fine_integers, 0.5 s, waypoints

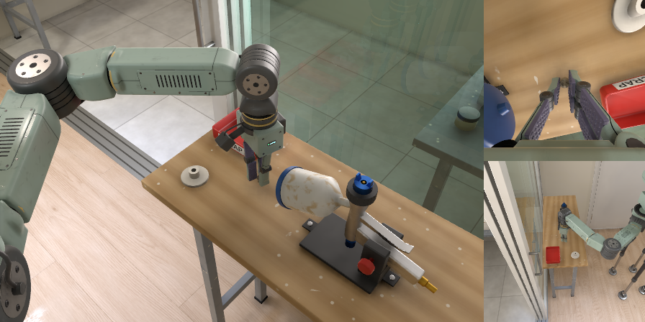R 719 -89 42, 0 0 -100, 42 91 0, 14. Base. Camera 219 -448 714, 54 44 -72, 59 -80 -5
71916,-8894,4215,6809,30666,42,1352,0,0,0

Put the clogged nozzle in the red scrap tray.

77067,-3454,8454,4750,31041,20,0,-3,1,-1
